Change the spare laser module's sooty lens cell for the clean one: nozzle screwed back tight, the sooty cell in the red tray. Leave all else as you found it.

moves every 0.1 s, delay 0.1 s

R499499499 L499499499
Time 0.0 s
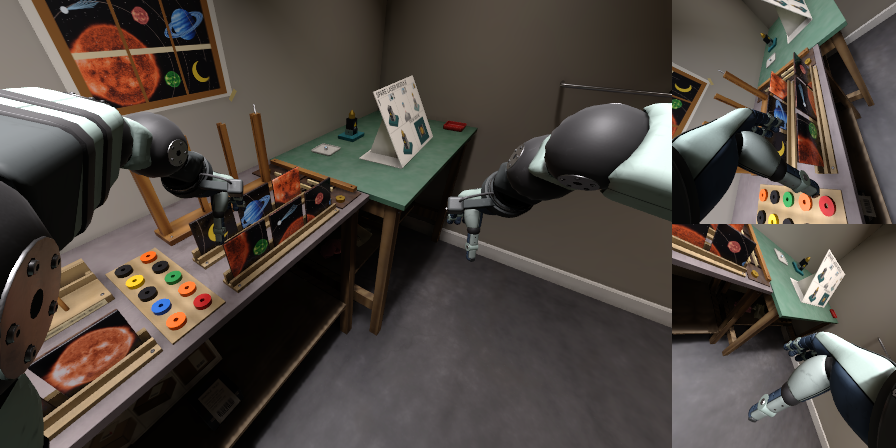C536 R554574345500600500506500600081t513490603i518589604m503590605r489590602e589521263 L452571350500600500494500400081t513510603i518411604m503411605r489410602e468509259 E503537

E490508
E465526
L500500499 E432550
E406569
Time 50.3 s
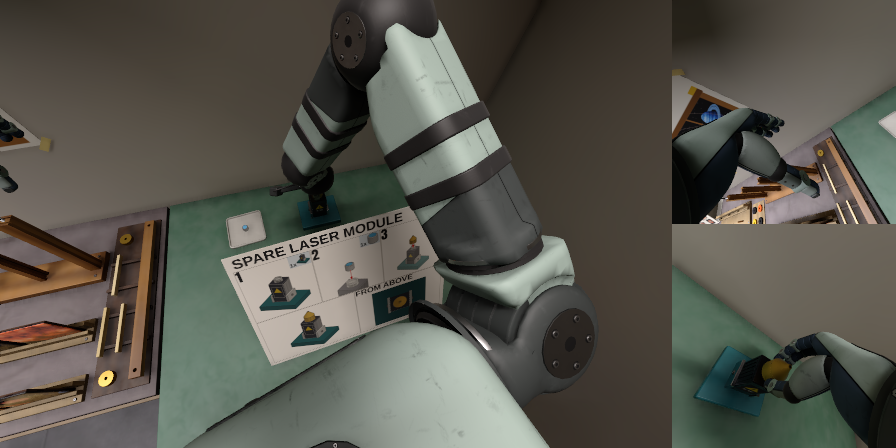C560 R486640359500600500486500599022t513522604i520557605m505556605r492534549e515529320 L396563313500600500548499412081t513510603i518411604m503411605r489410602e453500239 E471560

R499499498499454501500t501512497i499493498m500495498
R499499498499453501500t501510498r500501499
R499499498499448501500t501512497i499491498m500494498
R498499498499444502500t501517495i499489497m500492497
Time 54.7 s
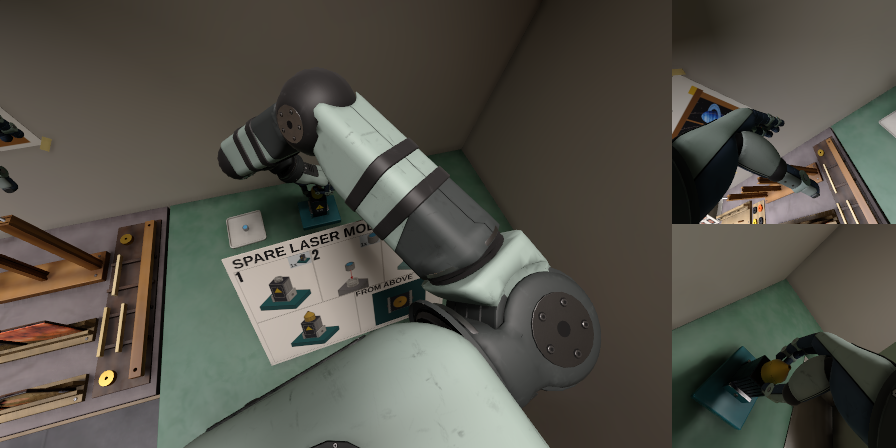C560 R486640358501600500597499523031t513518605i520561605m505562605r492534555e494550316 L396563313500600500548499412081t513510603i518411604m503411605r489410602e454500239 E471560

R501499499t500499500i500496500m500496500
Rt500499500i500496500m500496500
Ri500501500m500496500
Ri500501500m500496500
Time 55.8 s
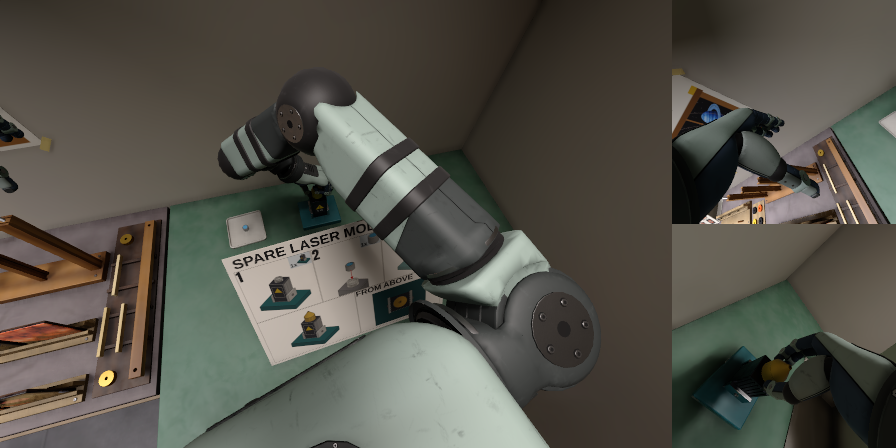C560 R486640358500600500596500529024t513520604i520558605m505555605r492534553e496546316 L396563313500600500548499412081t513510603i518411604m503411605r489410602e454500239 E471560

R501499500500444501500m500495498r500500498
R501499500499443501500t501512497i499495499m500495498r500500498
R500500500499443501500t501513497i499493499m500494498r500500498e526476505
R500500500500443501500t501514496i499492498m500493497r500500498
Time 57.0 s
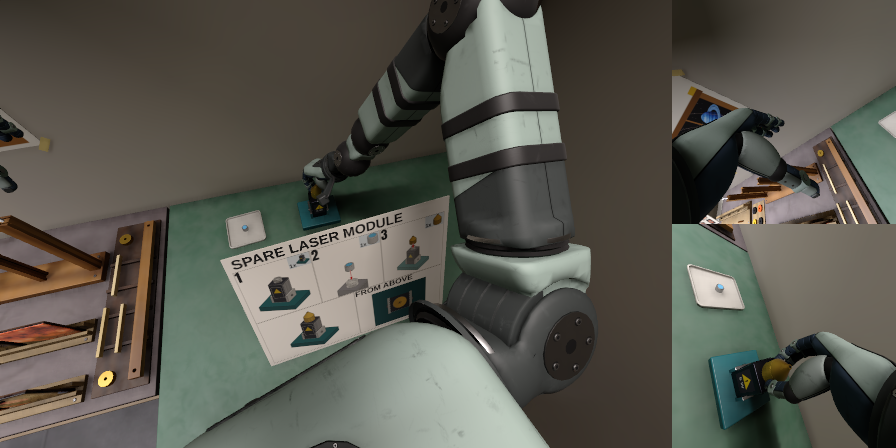C560 R486640359500600500414500551022t512522604i520557605m505556605r491536547e536532328 L396563313500600500548499412081t513510603i518411604m503411605r489410602e453500239 E471560

R498499498500442501500
R499499498500441501500
R500499498500442501500
R500499498500442500500
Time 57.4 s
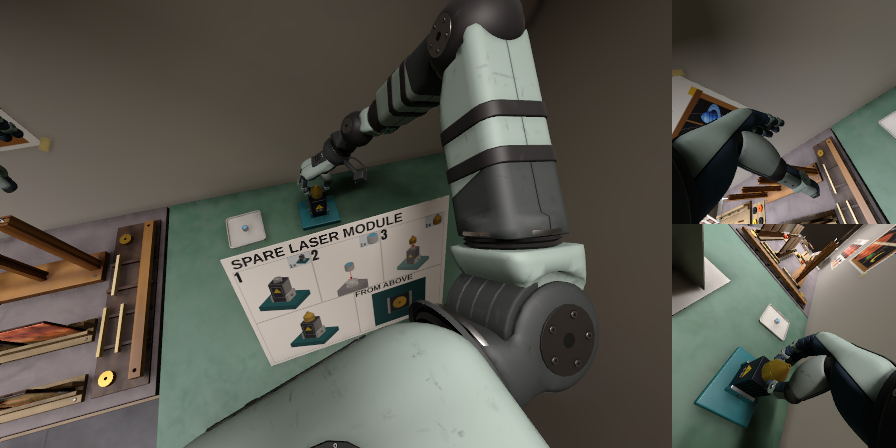C560 R486640359499600500406499467022t512521604i520557605m505555605r491536547e533542333 L396563313500600500548500412081t513510603i518411604m503411605r489410602e453500239 E471560

R500499499500447500500
R501497499499466500500
R501496499
R502496498500498499500
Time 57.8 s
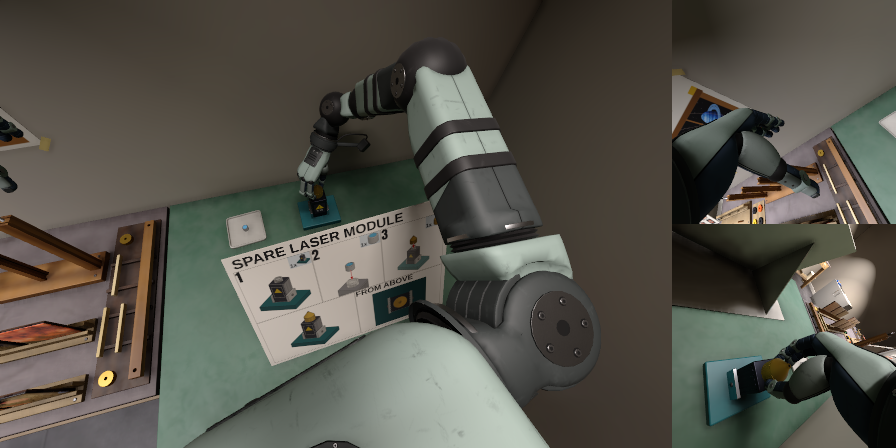C560 R486640359500600499442499418022t512521604i520557605m505555605r491536547e528552335 L396563313500600500548499412081t513510603i518411604m503411605r489410602e454500239 E471560

hold
hold
R501500499500501500500
hold
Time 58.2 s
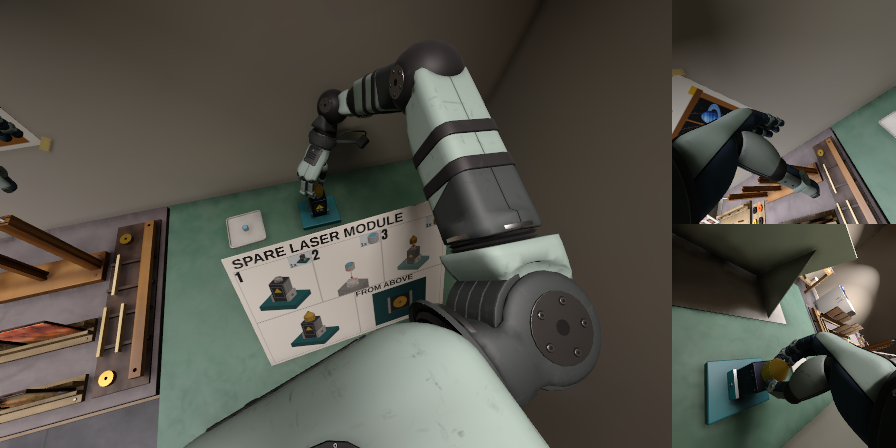C560 R486639359500600499443500418022t512521604i520557605m505555605r491536547e528552335 L396563313500600500548499412081t513510603i518411604m503411605r489410602e454500239 E471560

hold
R501491499
R502483499500502500500
R509478499500508500500
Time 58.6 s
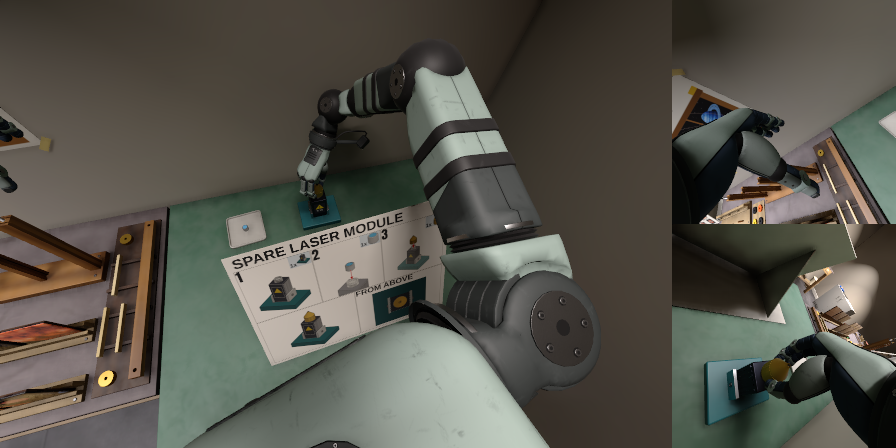C560 R486637359500600499442499418022t512521604i520557605m505555605r491536547e529549334 L396563313500600500548499412081t513510603i518411604m503411605r489410602e454500239 E471560

R519477500500515500500
R533482502500521500500
R546491503500525499500
R551502504500526499500
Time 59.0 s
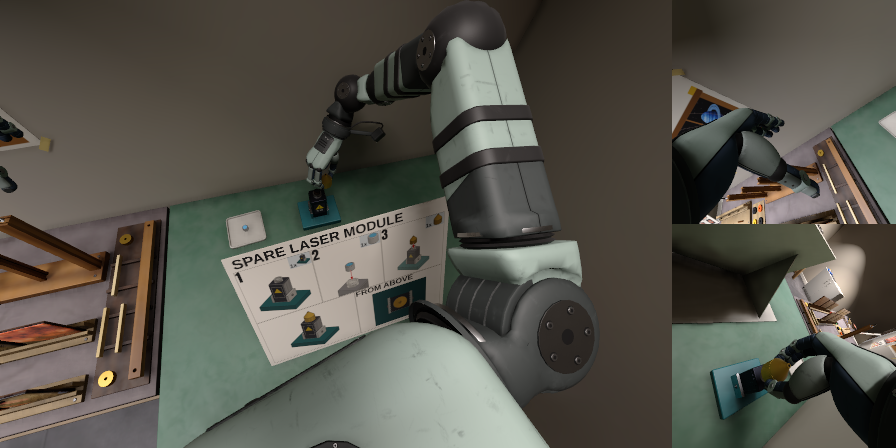C560 R497629360500600499424499435022t512521604i520557605m505555605r491536547e539537331 L396563313500600500548499412081t513510603i518411604m503411605r489410602e454500239 E471560

R550511504500526500500t503514496i499491497m500494498
R541525503500524500500
R531538502500521499500
R518546500500517499500
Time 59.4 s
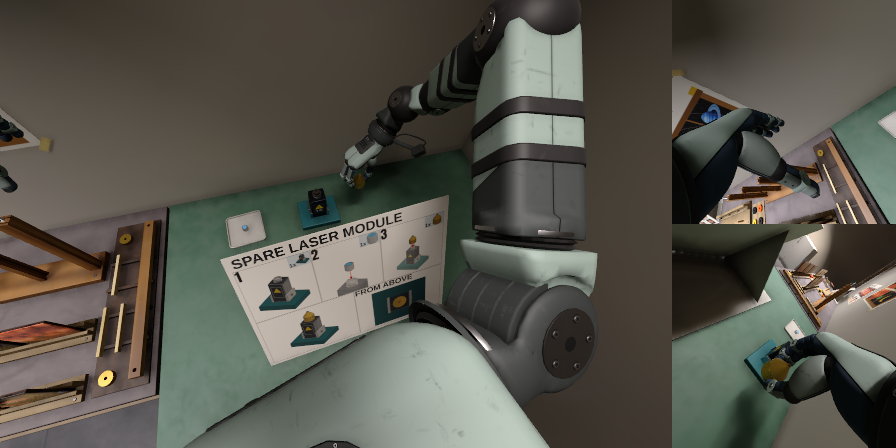C560 R516637362499600499406499467022t514521604i520557605m505554604r491536547e550539332 L396563313500600500548500412081t513510603i518411604m503411605r489410602e453500239 E471560

R508546499501513500500
R503538499501509500500
R501527499500505500500
R500514498500502500500t500514496
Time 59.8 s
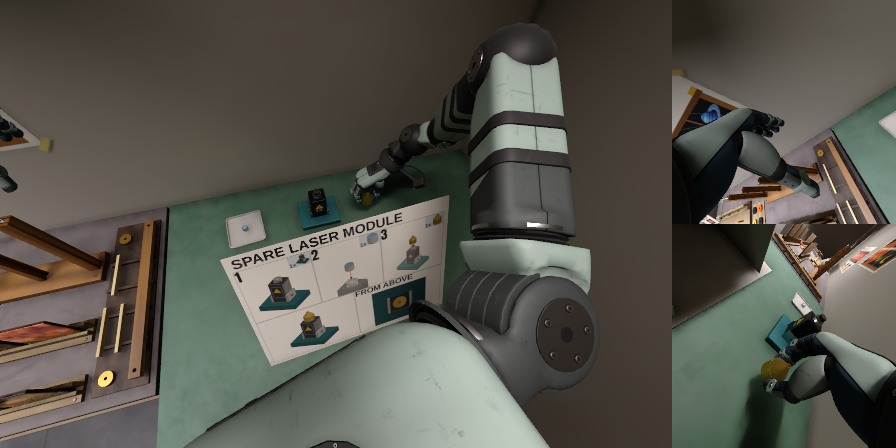C560 R520656363500600499401500484022t514521604i520557605m505554604r491536547e552551335 L396563313500600499548499412081t513510603i518411604m503411605r489410602e453500239 E471560

hold
hold
hold
hold
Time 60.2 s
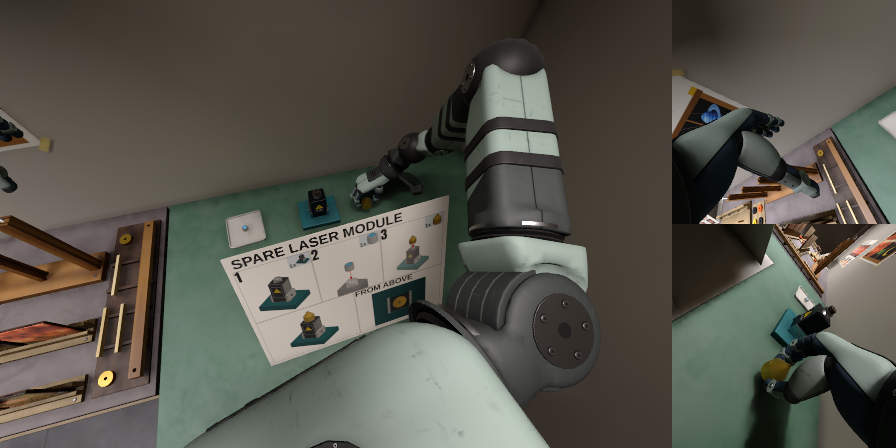C560 R520658363500600499401500485022t513521604i520557605m505554605r491536547e552552336 L396563313500600500548500412081t513510603i518411604m503411605r489410602e453500239 E471560

hold
hold
R498499498
R498498498
hold
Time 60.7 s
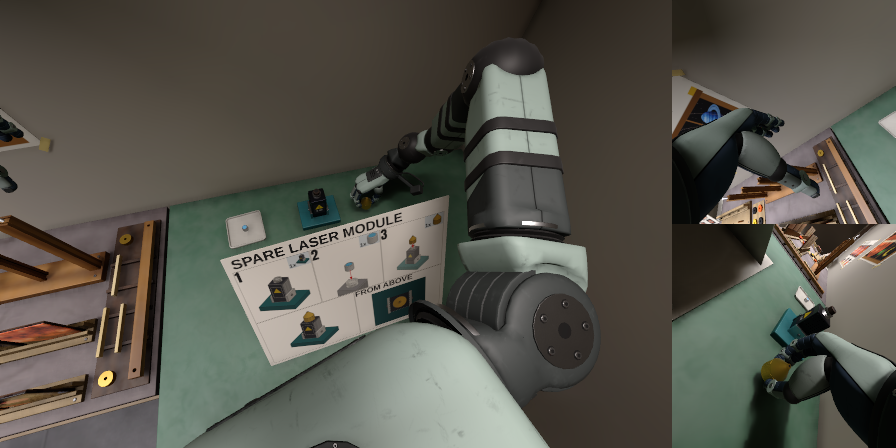C560 R520658362500600499401500485022t513521604i520557605m505554605r491536547e552552336 L396563313500600500548499412081t513510603i518411604m503411605r489410602e453500239 E471560

hold
hold
R499509499
R499517499
R500517499
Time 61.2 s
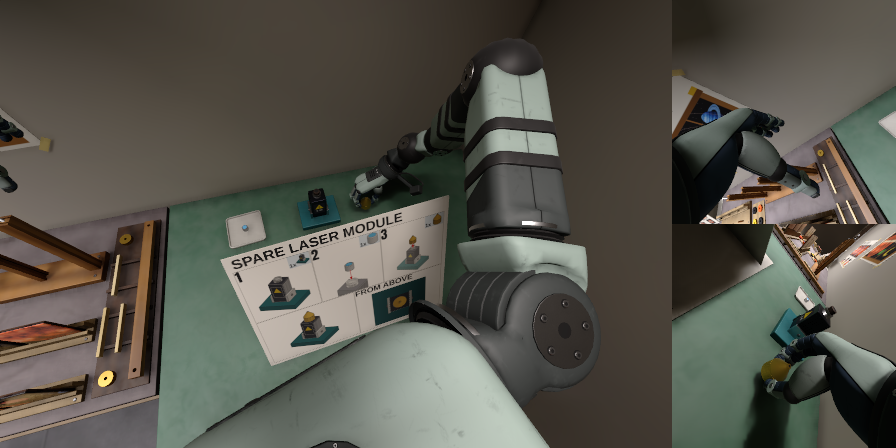C560 R519661363500600499401500485022t513521604i520557605m505554605r491536547e551556337 L396563313500600500548500412081t513510603i518411604m503411605r489410602e453500239 E471560

R500511499m500495499
R500505498
hold
hold
